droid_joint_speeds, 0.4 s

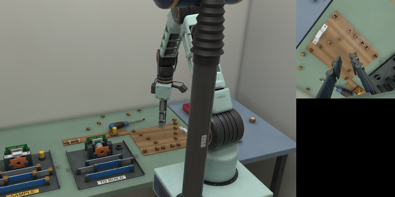R joints -7 28 -15 112 11 41 -73, 477 -40 90, 0 0 -100, -85 53 0, 29. Torso joints 382. Base. Camera -694 529 803, 83 -36 -43, -38 -92 3

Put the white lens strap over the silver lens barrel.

[0.18, 0.22, -0.29, -0.19, 0.30, 0.06, 0.80, 0.79, 0.000, 0.000, 0.000, 0.000]
